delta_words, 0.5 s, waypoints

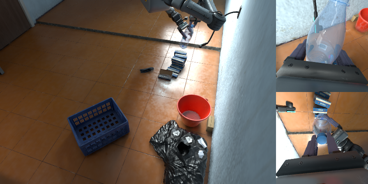R 444 885 1583, -8 93 36, -99 -10 4, 30. L 440 1001 1620, 58 58 -58, -77 14 -63, 78. Base. Camera 1398, -3 74 67, 100 5 0

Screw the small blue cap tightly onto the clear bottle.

R right 0 cw 1 close 30 L right 1 ccw 1 close 4 B500500500
